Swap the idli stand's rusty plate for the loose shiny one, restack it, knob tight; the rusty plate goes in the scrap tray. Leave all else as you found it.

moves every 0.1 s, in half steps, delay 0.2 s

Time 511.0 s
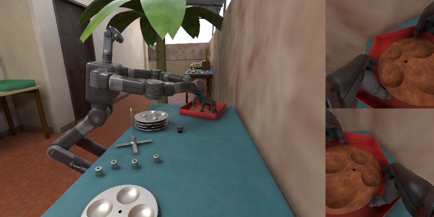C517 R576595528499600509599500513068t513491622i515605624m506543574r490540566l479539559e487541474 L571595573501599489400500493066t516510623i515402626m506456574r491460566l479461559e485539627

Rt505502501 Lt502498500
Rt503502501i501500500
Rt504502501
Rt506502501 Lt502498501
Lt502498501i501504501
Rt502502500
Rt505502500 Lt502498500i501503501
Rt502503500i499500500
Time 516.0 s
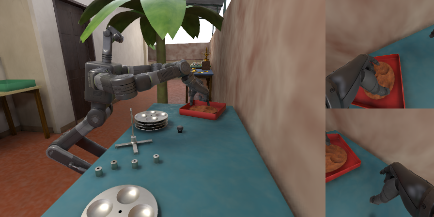C517 R549564473503598520599500486055t515498624i515593627m506544574r490540566l479539560e456530425 L557565530498598479401501514056t515501624i515405626m506456574r490460566l478461559e490526608

Rt500502500i500508498m500500499r500500499l500500499 L498496498500500500500 B498448444
B498443438
Rm500500499 B497439433
Ri500503499m500500499r500500499l500500499 B497437430
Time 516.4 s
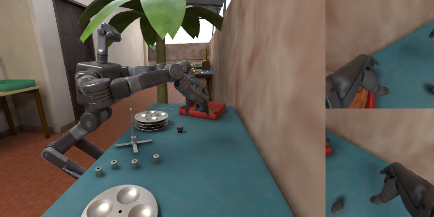C517 R534565428506598520596500471056t515500624i515597626m506544574r490540566l479539559e434530396 L551565482494598480404500529056t515501624i515405626m506456574r490460566l478461559e497526572

Ri500501500 L496498501 B497436429
B497435428
B497437431
B497441435
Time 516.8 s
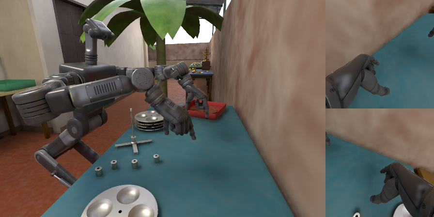C517 R504565374510598518588500452056t515500624i515599626m506544573r490540565l478540558e400530364 L531565424490598482413500548056t515501624i515405626m506456574r490460566l478461559e497526523

B498445440
B498451446
B499458454
B499466463
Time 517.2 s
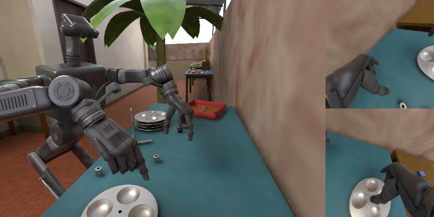C517 R469564334513598516578500437056t515500624i515600626m506544573r490540565l478540558e366530342 L505565378487598484422500563056t515501624i515405626m506456574r490460566l478461559e490526482

B500475473
B500485483
hold
hold
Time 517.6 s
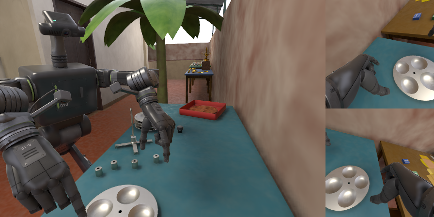C517 R450565317514598515572500431056t515500624i515600626m506544573r490540565l478540558e348530334 L490565358486598485428500570056t515501624i515405626m506456574r490460566l478461559e483526463

hold
hold
hold
hold
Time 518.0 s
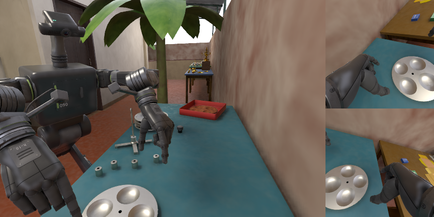C517 R451564318514598515572500431056t515500624i515600626m506544573r490540565l478540558e348530334 L491565358486598485428500570056t515501624i515405626m506456574r490460566l478461559e483526462

hold
hold
hold
hold
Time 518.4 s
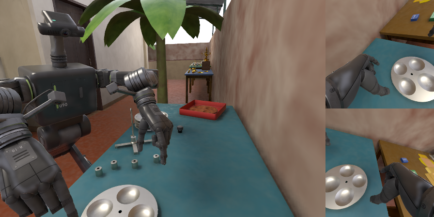C517 R450565317514598515572500430056t515500624i515600626m506544573r490540565l478540558e347530334 L490565358486598485428500570056t515501624i515405626m506456574r490460566l478461559e483526462

R500500503 L500500503
R500512503t500504501i500496501m500500499 L498512504
R498530504t500511501i500489502m500500497r500501498l501500498 L498530504
R496556505t500517501i500483503m500500497r500500497 L496558505
R496576505i500486502m500500497r500500497l501501498 L498578507
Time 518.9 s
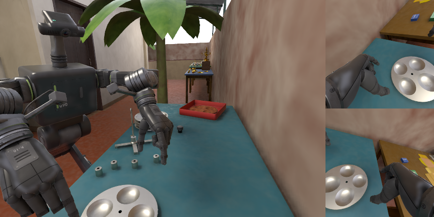C517 R450566317514598515572500430053t515502625i515597626m506544572r490540565l478540558e347531334 L490566358486598485428500570056t515501624i515405626m506456574r490460566l478461559e483528462

R496588505t500489499i500506498m500500504r500500503l500499503 L498588507
R496586508r500500502l500500502 L498584507e498542501
R496570508r500500502 L496568505e497532500
R496546505t500494499r500500502l500500501 L496546505e496522498
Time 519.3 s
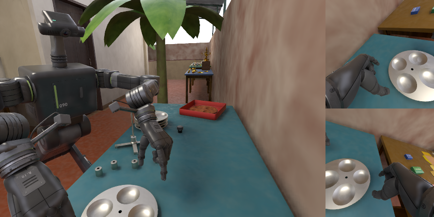C517 R450582318514598515572501430042t515509626i515588628m506543572r490540564l479539558e346537334 L490582359486598485428500570056t515501624i515405626m506456574r490460566l478461559e483537463

R498520504 L498522504
R500504503
hold
hold
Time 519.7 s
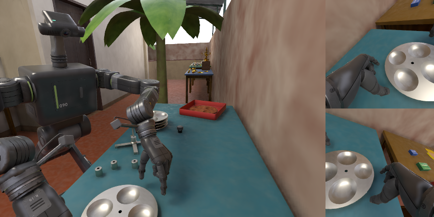C517 R449591318514598515572500430056t515499624i515595626m506544574r490540566l479539559e345539335 L489591359486598485428500570056t515501624i515405626m506456574r490460566l478461559e483540464

hold
R502508506 L496510501
R504520512t500501500i500499500 L490520500
R506526515t500502500i499500500r500500499 L486528498t500499500i500501500m500500499r500500499l501499500
R509520518i500501500m500500499l500500499 L486520495t500498500i500502500m501500500r501500500
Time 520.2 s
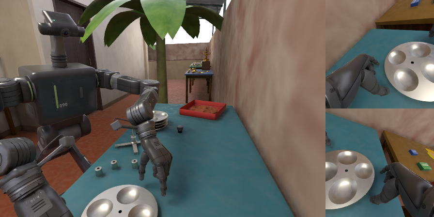C517 R450593319514598515572500430056t515499624i515595626m506544574r490540566l479539559e346540335 L488593359486598485428500570056t515501624i515405626m506456574r490460566l478461559e483541463

R510512517t500503500i500497500m500500501l501500500 L487512492i500501500m500500499r500500499
R510506517t500504500i500497500m500500501l500500501 L488504491i500501500l500500499
R511500514m500500501r500500501l500500501 L488500491t500496500i500504500m499500500r499500500l500501500
R511494514i500497499 L488496491t500499500i500501500
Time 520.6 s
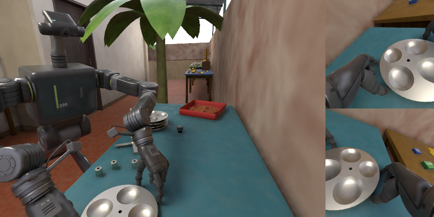C517 R452597322514598515572500430051t515502624i515593626m506544575r490540566l479539559e348542335 L486597357486598485428500570053t515499625i515407626m506456574r490460566l479461559e481543461

R507478510 L492480496t500499500i500501500m500500499r500500499
R506458511t502502500i501500500 L494458499t501498500l500499499
R507432520499502498500i501499501m500500499r500500499l500500499 L502430509498504501500i501502500
R511414534499506498500m500500498 L508414521498508501500e519454518
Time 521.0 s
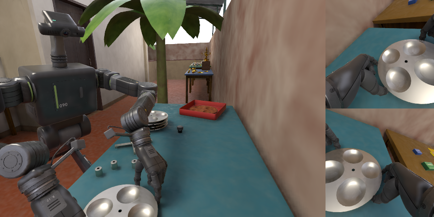C517 R453594323514598515572501430049t512503624i514592625m506544575r490540566l479539560e349541335 L485594356486598485428500569052t512499624i514407625m506456573r490460565l479461559e481542460

R516408558502510499500r500500498 L519410538498512501500
R521416574500512500500l500500499 L528416551500514500500
R525424584500514500500 L533424558501516502500
R524424586500516500500 L534426559501518502500
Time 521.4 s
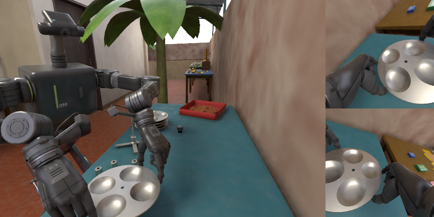C517 R455578332515598514567500426049t512504624i514592625m506544573r490540565l478539559e352536335 L489578363485598486432500574051t512498624i514408625m506456573r490460565l479460558e486533468

R523424585500516500500e559464506 L531424559498518501500
R523424588500516500500e564460509 L531424559498518501500
R523426588500516500500 L531424559498518501500
R524424589500516500500 L531424559500520500500
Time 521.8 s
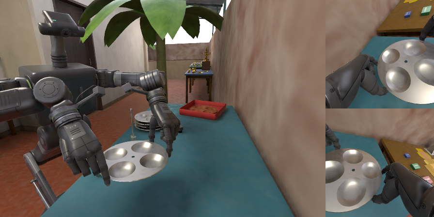C517 R459564348517598512558500418049t512504624i514592626m506544573r491540564l478539558e363529336 L497564374483598488441500581051t512498624i514408625m506456573r490460565l479460558e491528479

R524424586500514500500 L530424560500518500500e509470543
R525426584502514499500 L529428556500518500500e507470540
R520438570502512499500 L523438548498514501500
R515456554500510500500 L515456534500512500500
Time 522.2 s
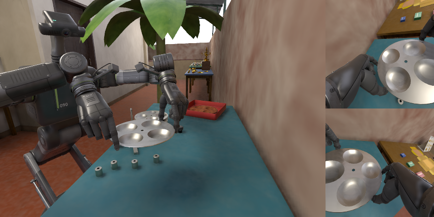C517 R464550364518598510549500413049t512504624i514592625m506544573r491540564l478539558e377521340 L504550386482598490451500587051t512498624i514408625m506456573r490460565l479460558e493523489

R510474530 L505472516
L496486505500504500500
hold
hold
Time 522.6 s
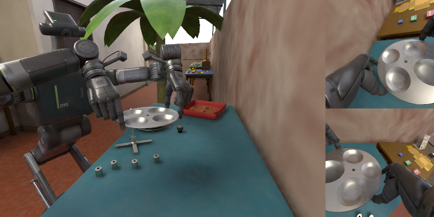C517 R466545371518598509544500410049t512504624i513592625m506544573r491540564l478539558e384517344 L507545391482598491455500589051t511498624i514408625m506456573r490460565l479460558e494521492

hold
B497502500
B490506500
R499494506 B478513499
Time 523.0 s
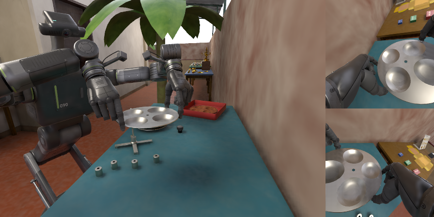C517 R466545371518598509544500410049t512504624i513592625m506544573r491540564l478539558e384517344 L507545391482598491455500589051t511498624i513407625m506456573r490460565l479460558e494521492

B466521498
B457527498
B450531498
B446534498
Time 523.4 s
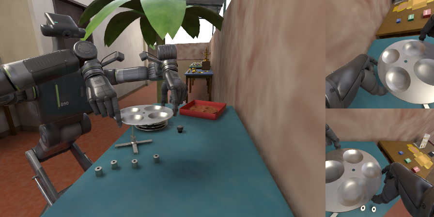C517 R460545384518598509544500410049t512504624i513592625m506544573r491540564l478539558e378517358 L501545404482598491456500590051t512498624i513407625m506456573r490460565l479460558e489521506

B445534498
B447533498
B451530498
B457527498
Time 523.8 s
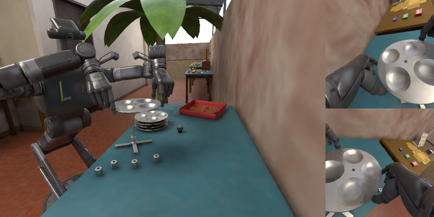C517 R450544409518598509544500410049t512504624i513592625m506544573r491540564l478539558e367517383 L491544429482598491456500590051t512498624i513407625m506456573r490460565l479460558e479521529

B466521499
B476515500
B488507500
hold
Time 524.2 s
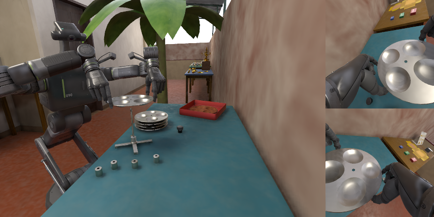C517 R443544426518598508543500410049t512504624i513592625m506544573r491540564l478539558e361517399 L484544445481598490456501590051t511498624i513407625m506456573r490460565l479460558e473521545

hold
hold
hold
hold
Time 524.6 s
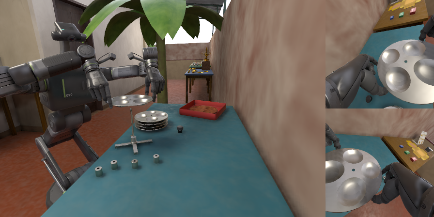C517 R443545425518598509543501410049t512504624i513592625m506544573r491540564l478539558e360517400 L484545444481598491456500590051t512498624i513407625m506456573r490460565l479460558e472521546

hold
hold
hold
hold
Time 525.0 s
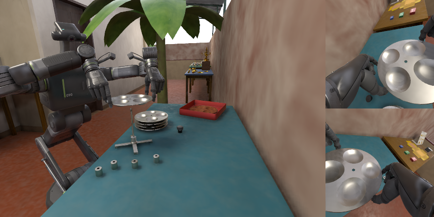C517 R443544426518598509543500410049t512504624i513592625m506544573r491540564l478539558e360517400 L484545446481598491456500590051t512498624i513407625m506456573r490460565l479460558e472521546

hold
R498512504 L492510499
R498528504502500499500 L490524500502502499500
R500538503 L492536499
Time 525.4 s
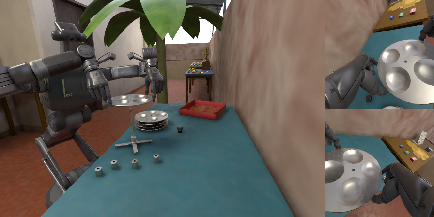C517 R443545426518598509543500410049t512504624i513592625m506544573r491540564l478539558e360518400 L484545445482598491456500590051t511498624i513408625m506456573r490460565l479460558e472521546

R501534502 L493532498
R500520503 L492520499
hold
R501496504
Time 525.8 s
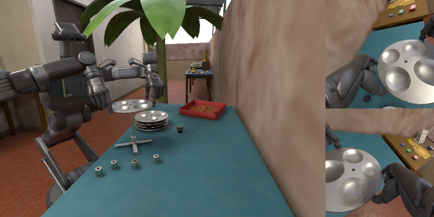C517 R442553425518598509543501410049t512504624i513592625m506544573r491540564l478539558e359521399 L484552445482598492457499590051t512498624i513408625m506456573r490460565l479460558e473525547

hold
L494498499
R501498502 L494500499
R502502503 L494504499
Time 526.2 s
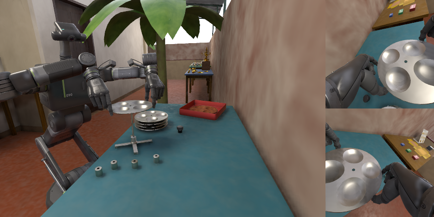C517 R442553426518598509543501410049t512504624i513592625m506544573r491540564l478539558e359521399 L484552445482598492457500590051t512498624i513408625m506456573r490460565l479460558e473525547

R502506503 L494506499
R502508503 L494508499
R501508502 L492508499498500501500
R500508503 L492508499
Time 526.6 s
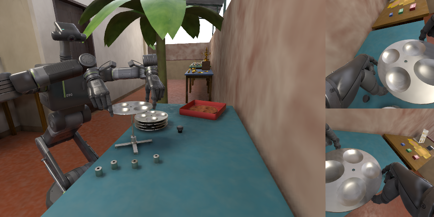C517 R443554426518598509543501410049t512504624i513592625m506544573r491540564l478539558e359522399 L484554445482598492457499590051t512498624i513408625m506456573r490460565l479460558e473526547

R500506503 L492506499
hold
L494498499500502500500
hold
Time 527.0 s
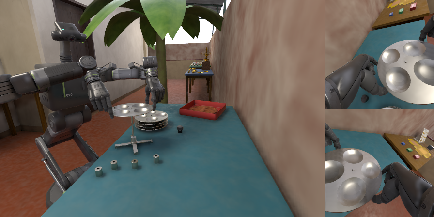C517 R443556426518598509543501410049t512504624i513592625m506544573r491540564l478539558e359523399 L484556445482598491456500590051t511498624i513407625m506456573r490460565l479460558e473527548

hold
R501508502 L492508499
R500522503 L492522499
R501542504 L493544500
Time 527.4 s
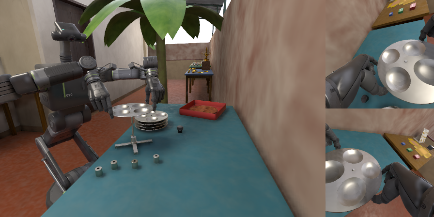C517 R443556425518598509543501410049t512504624i513592625m506544573r491540564l478539558e359523399 L484556445482598492456500590051t512498624i513407625m506456573r490460565l479460558e473527548

R502556503 L494556499
R502568503 L494568499e501530504
R501574502 L493572498e500530503
R500574503 L492574499
